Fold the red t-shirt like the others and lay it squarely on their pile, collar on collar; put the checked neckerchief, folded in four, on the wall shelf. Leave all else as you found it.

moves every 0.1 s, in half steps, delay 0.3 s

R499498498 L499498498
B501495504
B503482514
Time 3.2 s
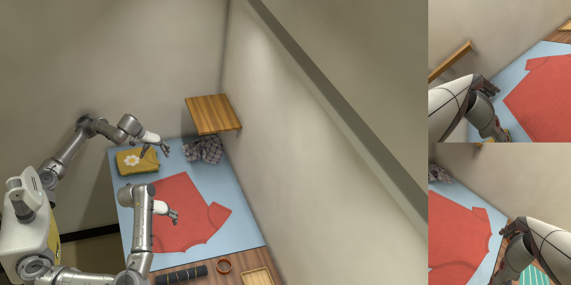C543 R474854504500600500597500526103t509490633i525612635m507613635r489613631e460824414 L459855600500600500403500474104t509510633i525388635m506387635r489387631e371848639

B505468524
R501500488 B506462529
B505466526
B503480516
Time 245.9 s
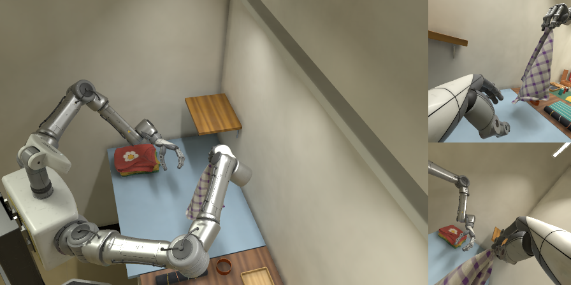C543 R527789530485589542467455583000t520557630i528561637m505549631r489551631e507769413 L482858586518563425402518491049t513482634i525416636m507416635r489416632e376782620

R496500502496482502500t501519489e520528544
R496498500498488501500t501519489
Rt501519489
R496496500t501519489
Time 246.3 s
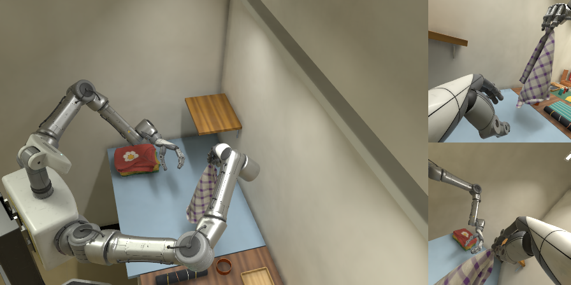C543 R526789530479590537453457578000t520557630i528561637m505549631r489551631e511774420 L481858586518563425402518491049t513482634i525416636m507416635r489416632e376782620

Rt501519489
Rt501519489
Rt501519489
Rt501519489
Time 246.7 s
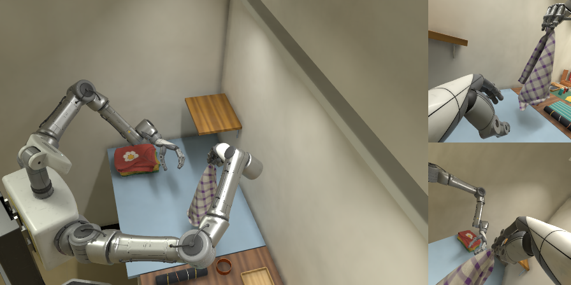C543 R526789530477591536451458576000t520557630i528561637m505549631r489551631e511775422 L481858586518563424402518491049t513482634i525416636m507416635r489416632e376782620

Rt501519489
Rt501519489
Rt501519489
Rt501519489
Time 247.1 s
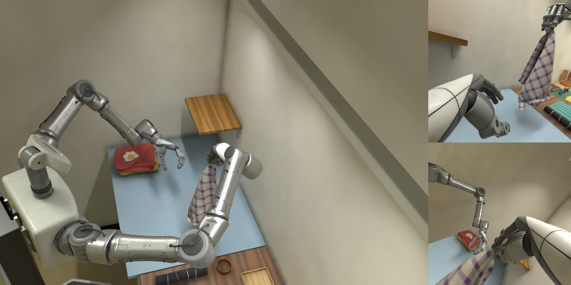C543 R526789530477591536451458576000t520557630i528561637m505549631r489551631e511775422 L481858586518563424402518491049t513482634i525416636m507416635r489416632e376782620

Rt501519489
Rt501519489
Rt501519489
Rt501519489
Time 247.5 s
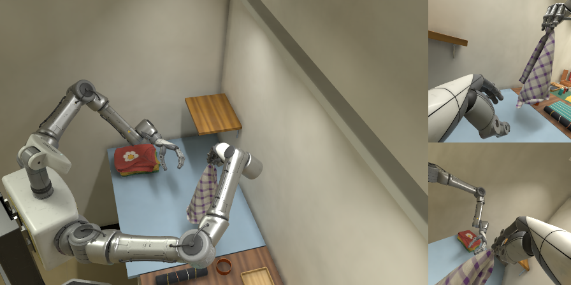C543 R526789530477591536451458576000t520557630i528561637m505549631r489551631e511775422 L481858586518563424402518491049t513482634i525416636m507416635r489416632e376782620

Rt501519489
Rt501519489
Rt501519489
Rt501519489
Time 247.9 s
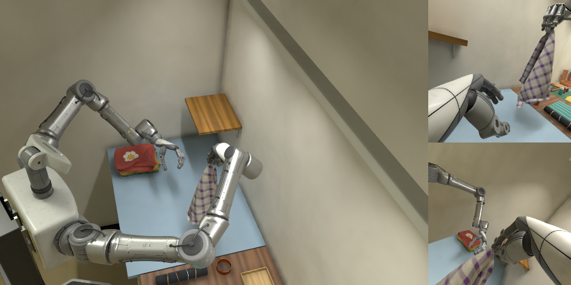C543 R526789530477591536451458576000t520557630i528561637m505549631r489551631e511775422 L481858586518563424402518491049t513482634i525416636m507416635r489416632e376782620

Rt501519489
Rt501519489
Rt501519489
Rt501519489
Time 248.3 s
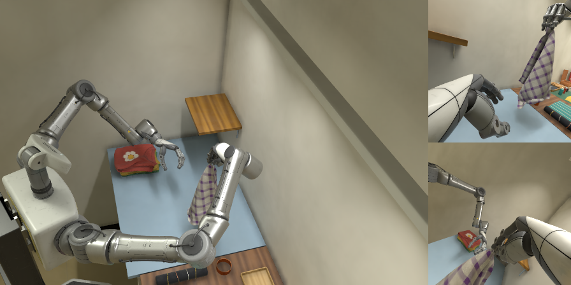C543 R526789530477591536451458576000t520557630i528561637m505549631r489551631e511775422 L481858586518563424402518491049t513482634i525416636m507416635r489416632e376782620

Rt501519489
Rt501519489
Rt501519489
Rt501519489
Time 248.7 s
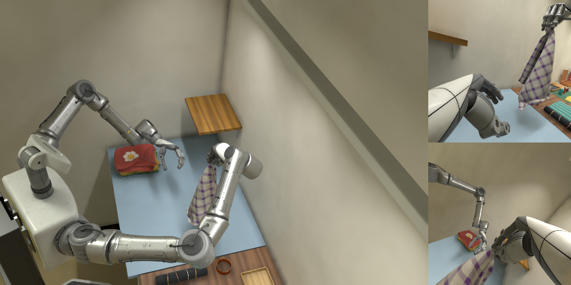C543 R526789530477591536451458576000t520557630i528561637m505549631r489551631e511775422 L481858586518563424402518491049t513482634i525416636m507416635r489416632e376782620

Rt501519489
R495498498500498500500t501519489 L499498498
R493498499499494498500t501519489 L505498496496502502500
R490496498498488496500t501519489e506508524 L509498491493502503500i500501500m500501500
R486496498498486496500t501519489e510514528 L513498490490504502500
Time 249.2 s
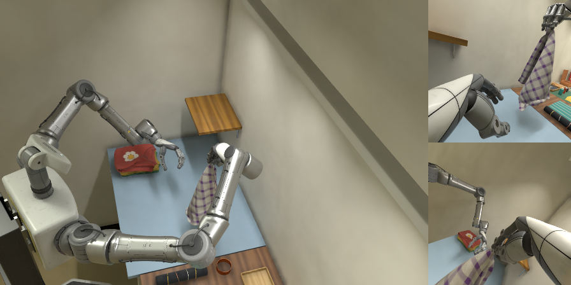C543 R526789530477591536451458576000t520557630i528561637m505549631r489551631e511775422 L481858586518563424402518491049t513482634i525416636m507416635r489416632e376782620

R483496497497484497500t501519489e509514529 L515498489488504503500t500499500r500501500
R483498497496482495500t501519489 L517498488486504504500
R480496496496480495500t501519489 L518498487484504503500i500501500m500501500
R479494496496478495500t501519489 L518498487484504503500r500501500
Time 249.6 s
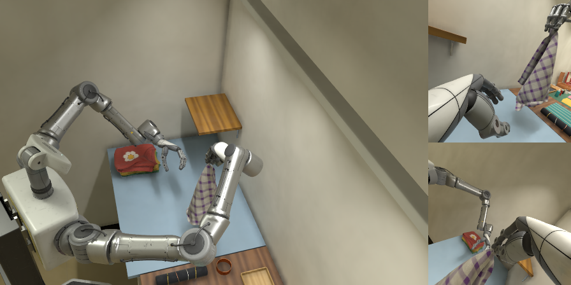C543 R524789530476592532443460571000t520557630i528561637m505549631r489551631e512777425 L485858584514558420401515493048t513482634i525417636m507417635r489416632e381783618

R479494496496476495500t501519489 L520498487482504504500t500499500m499500500r500501500e534530489
R477496497495476494500t501519489 L522498486482506504500i500501500m500501500e531540491
R477496497495476494500t501519489 L523498483483506506500m499500500r500501500e531544491
R476494495496474495500t501519489 L523498483483504506500m500501500
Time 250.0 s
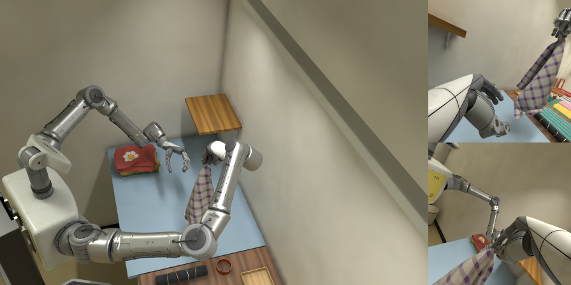C543 R521789529475593526432464564000t520557630i528562637m505549631r489551631e513777429 L488857582511550414401512494047t513481635i525418636m507418635r489417632e387786616

R476494495496474495500t501519489 L523496483480504505500t500499500i500501500m500501500r500501500
R476494495495476494500t501519489 L521498484480506505500r500501500
R476496495495476494500t501519489 L523498483482506504500t500498500i500501500m500502500r500501500
R476496495496476495500t501519489 L521500484482504504500i500501500m500501500r500501500
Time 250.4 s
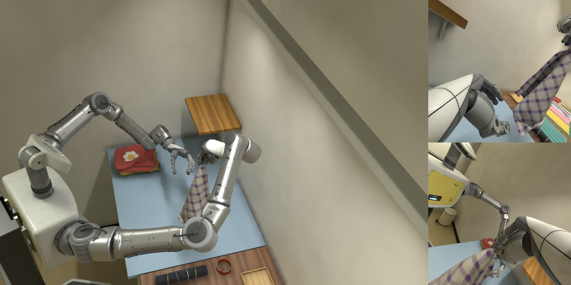C543 R516788528474595519420468551000t520557630i528562637m505549631r489551631e513776435 L494857578505538408400507497045t513480635i525419636m506418635r489418632e393793614

R477494497496476495500t501519489 L521500484482504504500i500501500m500501500r500501500
R479494496498478495500t501519489 L520498487485504505500
R479496496498480495500t501519489 L518498486485504505500t500499500i500501500r500501500
R480496496496480495500t501519489 L516498486486504504500m500501500
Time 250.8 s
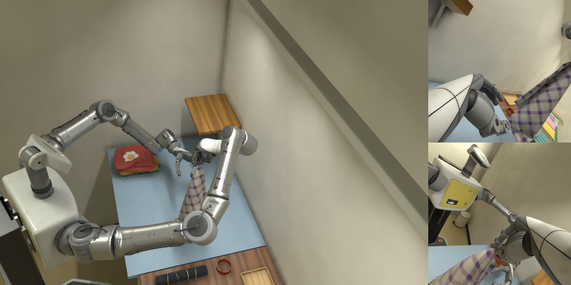C543 R512788526476596512411473537000t520557630i528562637m505549631r489551631e513775441 L499856575500525403400504501042t514479635i525420636m506420635r489419632e400799611

R481496497496482495500t501519489e494490531 L514498487488504503500t500499500m500499500r500501500
R484496498496484495500t501519489 L513498490488502503500m500501500
R486496498497488497500t501519489 L508498490490502502500
Rt501519489
